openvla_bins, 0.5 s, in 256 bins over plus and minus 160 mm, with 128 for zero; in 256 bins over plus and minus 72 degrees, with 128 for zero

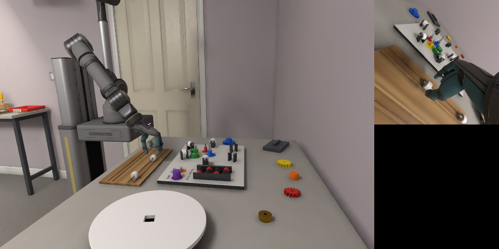R -125 98 844, 5 98 21, 97 0 -25, 21, tips 13 16 104, 13 63 105, 6 36 62. Base. Camera 319, -5 -97 -22

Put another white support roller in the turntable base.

129 141 130 128 128 128 31 129 132 128 128 123 128 128 128 128 128 128 128
